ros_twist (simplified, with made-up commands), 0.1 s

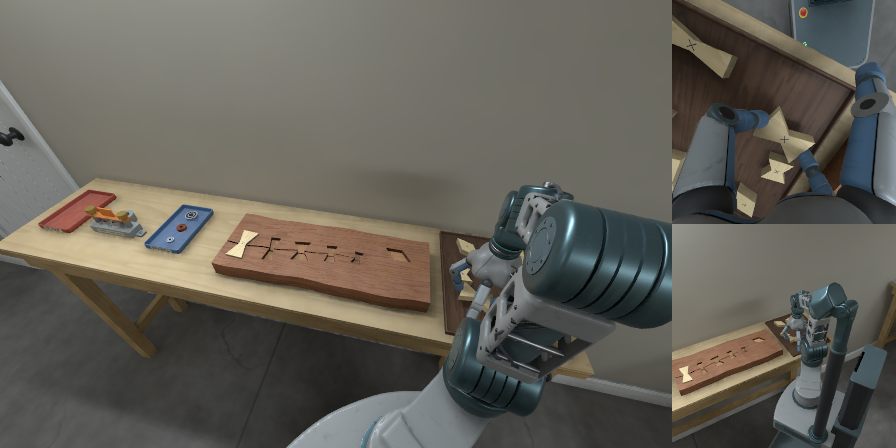R 292 -320 47, 0 0 -100, 79 62 0, 62, tips 0 -39 156, 115 0 145, 0 41 157, -115 0 145. Base. Camera 19 137 647, 70 -23 -67, -31 -95 0

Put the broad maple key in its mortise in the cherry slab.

twist: {linear: {x: 0.007, y: 0.000, z: 0.044}, angular: {x: 0.00, y: 0.00, z: 0.00}}
gripper: {position: 0.047}
thumb: {thumb_x: 0.000, thumb_y: 0.000, thumb_z: 0.000}
index: {index_x: -0.024, index_y: 0.000, index_z: 0.015}
middle: {middle_x: 0.000, middle_y: 0.000, middle_z: 0.000}
ring: {ring_x: 0.024, ring_y: 0.000, ring_z: 0.015}
cmd_vel: {linear: {x: 0.000, y: 0.000}, angular: {z: 0.00}}
